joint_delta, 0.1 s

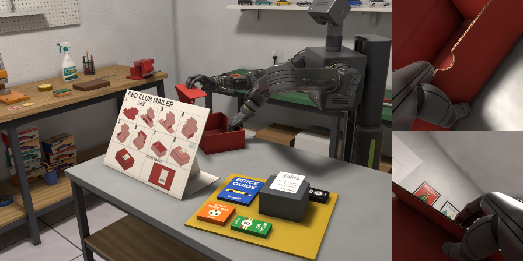R joints 65 22 -67 93 -23 -24 87, 638 82 226, 68 59 -43, 35 25 90, 23, tips 13 23 104, 17 59 105, 4 59 105, -10 59 101, -23 59 91. L joints 104 33 -122 124 48 -69 107, 466 90 15, -3 0 -100, -100 -4 3, 0, tips 15 -35 103, 17 -46 105, 3 -43 104, -10 -40 101, -23 -41 92. Torso joints 655. Base. Camera 613 1641 645, 1 -93 -36, -100 0 -4

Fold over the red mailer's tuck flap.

R630550405571721413468498t500500500i502498500m499498499r500497501l500500500 L491497495495495503502500t500482492i500511496m501505498r500500499l500500500 B500500500
